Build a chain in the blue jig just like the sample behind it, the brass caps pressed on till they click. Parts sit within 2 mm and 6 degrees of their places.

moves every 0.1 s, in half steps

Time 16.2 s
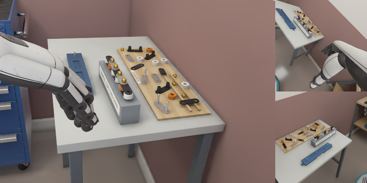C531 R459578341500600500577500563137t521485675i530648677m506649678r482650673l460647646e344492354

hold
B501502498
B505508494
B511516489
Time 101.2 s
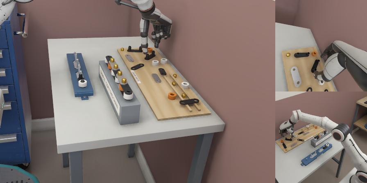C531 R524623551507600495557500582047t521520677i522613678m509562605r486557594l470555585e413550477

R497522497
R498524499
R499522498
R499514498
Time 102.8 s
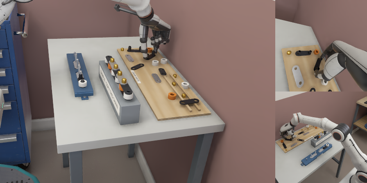C531 R523628551507600495558500582039t521525677i521608678m509562604r486557593l470555584e413550478

Rm500500495r500500496l501501496
Rt501511499i501490499m500500496r500500496l501501496
Rm500500496r500500496
Rm500500496r500501496l500501497
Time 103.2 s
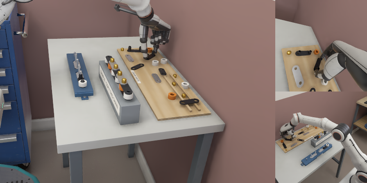C531 R523628551507600495558500582038t521526677i522607678m509562597r486557587l470557578e413550478

Rm500500496r500501496l500501497
Ri501489499m500500496r499501496l500501497
R497492497m500500496r499501496l500501497
R491482494502498501500
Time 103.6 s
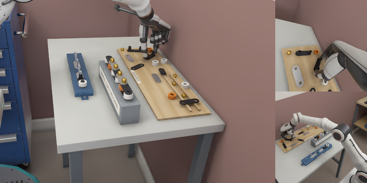C531 R523628551507600495558500582038t522526677i521607678m509562592r486558582l470558575e412550477

R474470483502492501500m500501497r500502498l500501498
R453462467500484500500
R427456447500474500500
R406460433499468502500m500501500r499502499
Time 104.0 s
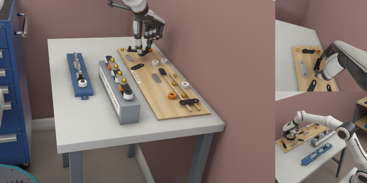C531 R514621545508600497548499588038t522526677i521607678m509563589r486560580l469559572e405542472

R394462426499464502500
R390462423499460504500
R392464423499460504500
R390466423498462506500
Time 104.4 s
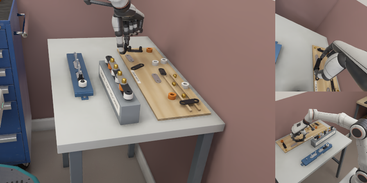C531 R491613529511599500521498598039t522526677i521607678m509564589r485561579l469559572e387530460

R390468425498462506500
R392472425497460505500
R390486423497460505500
R394502426497462505500
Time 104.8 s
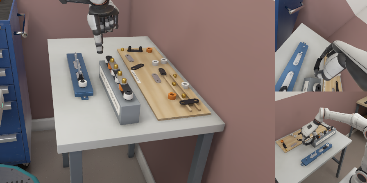C531 R467608513512599502492499600039t522526677i521607678m509564589r485561579l469559572e370525453

R408518436496468507500
R431526450496474507500
R456524470498484508500
R479516484498492506500
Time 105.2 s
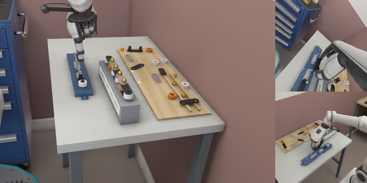C531 R452613502510599504474499596039t522526677i521607678m509564589r485561579l469559572e361524450

hold
hold
hold
R498500499497500503500
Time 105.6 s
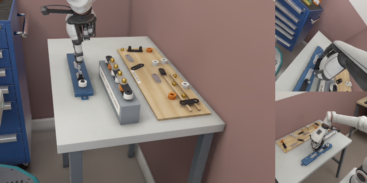C531 R451614502509600503472499596039t522526677i521607678m509564589r485561579l469559572e362524450

R497502497497502505500
R499504496497504503500
R499506496
R499508498
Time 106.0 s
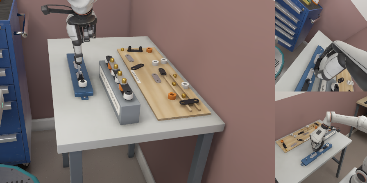C531 R451615501506600501474500597039t522526677i521607678m509564589r485561579l469559572e363524450

R498510499
R498510499
R498508499
R501510498
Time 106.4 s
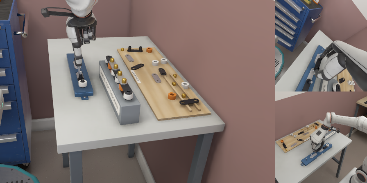C531 R450617501506600501474500597039t522525677i522606678m509564589r485561579l469559572e363524450

R501512498
R499510498
R499508498
R498510499
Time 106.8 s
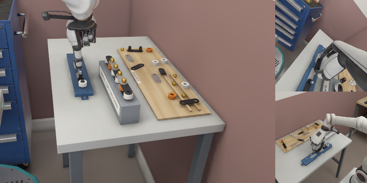C531 R451620501506600501474500597039t521526677i521607678m509564589r485561579l469559572e364524450

R498510499
R499508498
R499508498
R499510498
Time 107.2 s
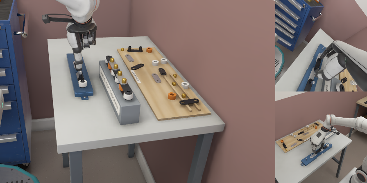C531 R451622501506600501474500597039t521526677i521607678m509564589r485561579l469559572e365524451

R498510499
R498510499
R499508498
R499508498
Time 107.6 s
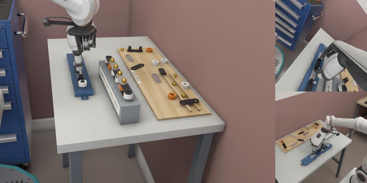C531 R451625501506600501474501597039t521526677i521607678m509564589r485561579l469559572e366525451

R499508498
R499506498
R499502498
hold
hold
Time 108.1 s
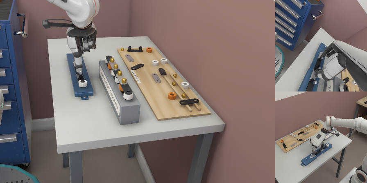C531 R451626501506600501474500597039t521526677i521607678m509564589r485561579l469559572e366525451

R498498499
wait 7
Rt502508499i501493499
R499500498t500502500i500498500
R499502498t500499500i500501500r501500500l499500500
Rt500498500i500501500
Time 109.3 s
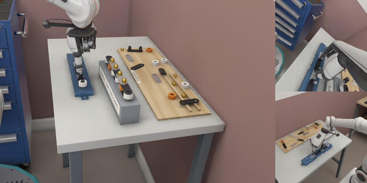C531 R451626501506600501474500597040t521525677i521608679m509564589r486561579l468559572e366525451

Rt500498500i500501500
Rt500498500i500502500
Rt500495500i500506500m500499503r499499502l501500502
Rt500496500i500505500m500499508r499499505l503496504
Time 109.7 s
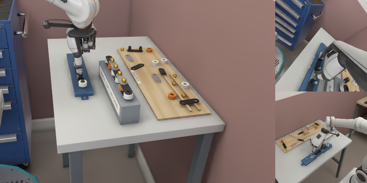C531 R450626501506600501474501597045t521522677i521611679m509564590r486561580l468559573e366525451

Ri500502500m500499508r499498505l501498504
Rm500500509r500497509l501498507
R500496500m500499508r500498507l501499506
R500490500m500499506r500499507l501500503
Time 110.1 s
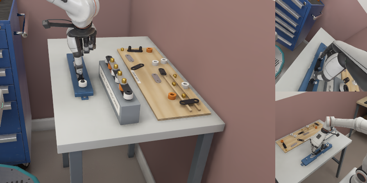C531 R451626501506600501474501597048t521519677i521614679m509562603r486557590l470556581e366525451

R500480500r500500503l501500502
R507464506502502499500m500500501r500500502l500500503
R517448515502508499500t500501500m500500501r500500501
R538442535501516498500r500500501
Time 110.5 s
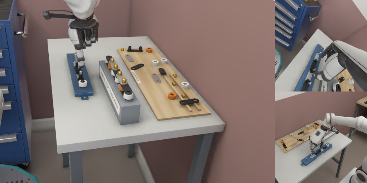C531 R453617504507600502478500598047t521519677i521614679m509562605r486557593l469556584e365524451

R560446555499524496500l501500501
R576464572499532496500
R588480582502536492500
R591500587503538490500
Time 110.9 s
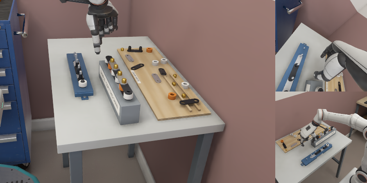C531 R468610517509600499499501600047t521520677i521614679m509562605r486557594l470556585e372526454

R594514590501540488500
R594522590501540488500
R596524590501540488500
R595524592501540488500
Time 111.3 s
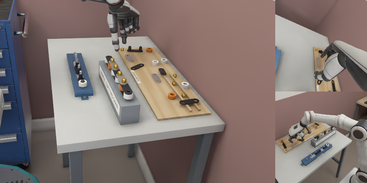C531 R492615539512599493532503595047t521520677i521614679m509562605r486557594l470556585e386530463

R593526591502540486500
R593526591500538485500
R593526591499538487500
R587524584499534487500
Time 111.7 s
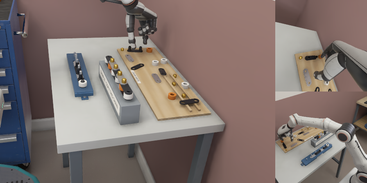C531 R512621558514598487558503581047t521520677i521614679m509562605r486557594l470556585e401542478

R576520572499530487500
R552514551499522489500
R530508527500512492500
R514502510
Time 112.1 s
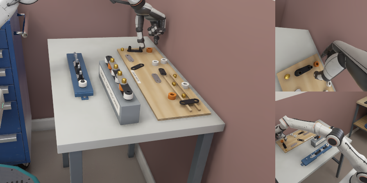C531 R523624568516597483569501572047t521520677i521614679m509562605r486557594l470556585e410554489

R506500502501502496500
hold
R499498498
Rt500504500i500496500
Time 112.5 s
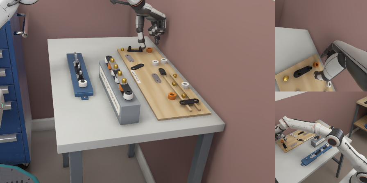C531 R523624568517597483570500572046t521520677i521613679m509562605r486557594l470556585e410555490

Rt500509500i500490500
R499500498t500512500i500487500
R499502498t500511500i500487500
Rt500504500i500492500
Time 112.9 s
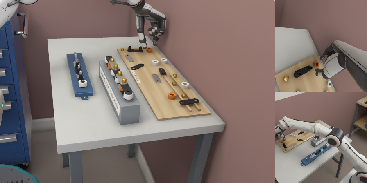C531 R523625568517597483570500572026t521533677i521599679m509562605r486557594l470556585e410555489

R497500497t500504499i500496499
R497500497t500502499i500497499
R499502498t501505499i501494499m500500498r500500498l500500498
R499506498501500498500t500499500i500499500m499500500r500499500l500499500
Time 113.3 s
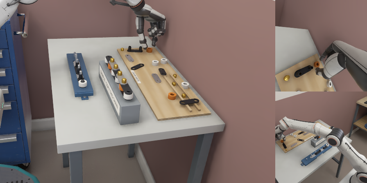C531 R523625568517597483570500572019t521537676i522593678m509561604r486557593l470556584e410554489

R499512498t500502500i500497499m500500499r500500499l500500499
R499516498t500500501i499503501m500500501r500500501l500500501
R499516498
R499510498
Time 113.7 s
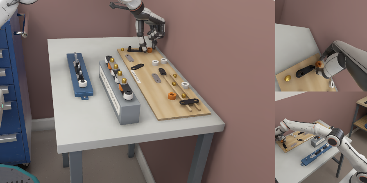C531 R523629568517597483570500572021t521537677i521596679m509561605r486557594l469555585e410554489

R499502498l501500500
hold
Ri500500499
hold
Rt500505500i500494500
Rt500506500i500496500
R499496498t500506500i500495500
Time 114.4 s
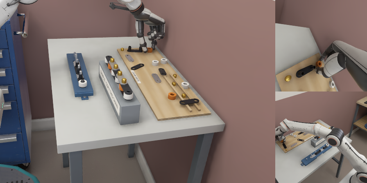C531 R523629568517597484570500572015t521541677i522592678m509561605r486557594l470555584e410554489

Rt500505500i500494500
Rt500505500
Rt500502499i500498499
Rt501506498i501495498m500500499r500500498l500500499
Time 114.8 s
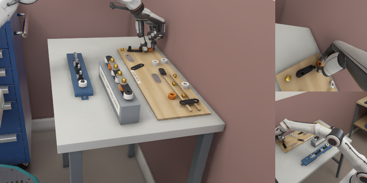C531 R523629568517597484570500572011t521543677i522590679m509561605r486557594l470555584e410554489

Rt500509497i501491497m500500495r500500496l501500496
Rt500511497i501490497r500500496
Rm500500495r500500496l501501496
Rt501510498m500500496r500500496l501501496
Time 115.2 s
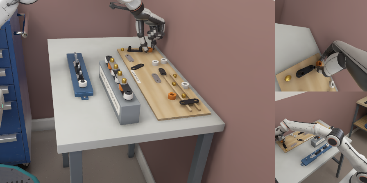C531 R523629568517597484570500572010t521544676i522589678m509562599r486557589l470556579e410554489

Rm500500496r500501496
Rm500500496r500501496l500501497
Rm500500496r500501496l500501497
Rt501510497m500500496r500501496l500501497
